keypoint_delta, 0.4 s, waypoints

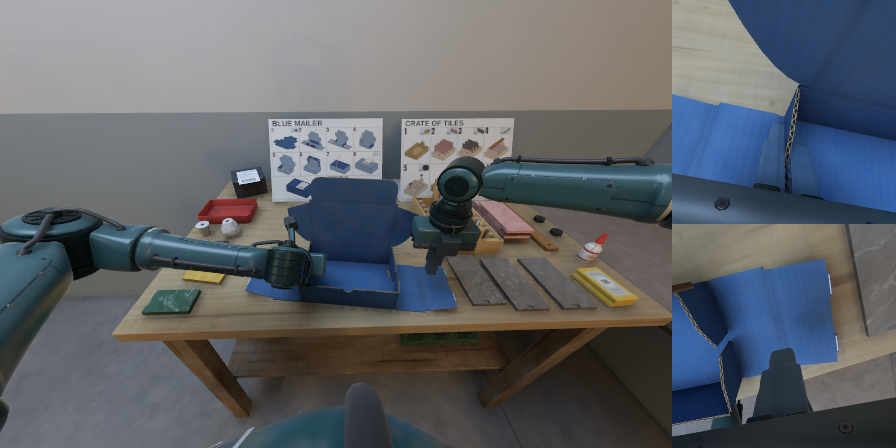R 207 370 332, 1 100 -2, 100 -1 -9, 0. L -70 426 403, 7 70 71, 99 0 -10, 2. Base. Head 6 37. Camera 453, 0 60 80, 100 0 0

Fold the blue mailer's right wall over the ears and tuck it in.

R570536505496500499505500498 L501505499494501501503501500 B500500500
